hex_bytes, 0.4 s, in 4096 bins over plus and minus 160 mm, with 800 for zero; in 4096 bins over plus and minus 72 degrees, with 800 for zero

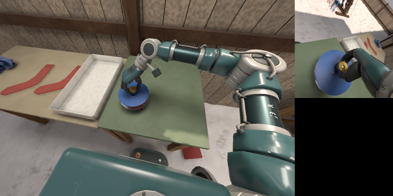R -76 420 312, 0 100 1, -94 1 -33, 31, tips 15 25 124, 24 70 125, 6 71 125, -9 41 57, -21 41 52. Base. Camera 1383, 0 85 52, 100 0 0

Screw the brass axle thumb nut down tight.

8038137FA7F8803B6CD4F7FA8047FF7FE7F17FE8037EC7FD7F98207ED7FB80D7F8801800801
